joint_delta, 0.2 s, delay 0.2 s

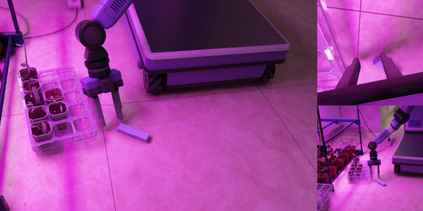R joints -63 -30 97 42 71 -52 79, 466 -380 31, 40 15 -90, -35 94 0, 48. Torso joints 7. Camera 1093 -454 734, -67 24 -71, 24 97 10

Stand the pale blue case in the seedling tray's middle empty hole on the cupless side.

R452474479498504459423500
